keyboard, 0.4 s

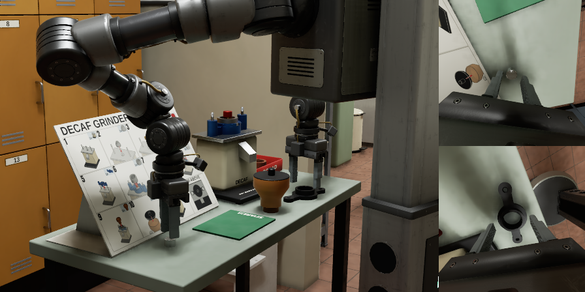R 237 465 1703, 0 100 0, 66 0 -75, 73. L -106 472 1327, 0 100 0, 44 0 -90, 39. Base. Camera 510, 0 21 98, 100 0 0

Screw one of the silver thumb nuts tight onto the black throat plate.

R> f2 s1 e1 L> d1 f2
